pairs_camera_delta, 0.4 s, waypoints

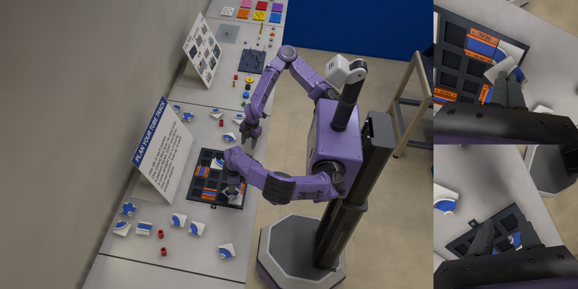R 154 -4 1843, -4 69 72, 83 43 -37, 44. L 65 193 1655, -3 69 72, 0 72 -69, 6. Base. Camera 1425, 3 -69 -73

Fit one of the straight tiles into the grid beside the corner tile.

R: position x=+38 y=-82 z=+97 rotation rx=+1.1 ry=-17.4 rz=-18.6 | L: position x=+6 y=-125 z=+126 rotation rx=+1.3 ry=-16.1 rz=-16.3 grip=-6 | base forward=+0 left=+0 turn_left=+0.0
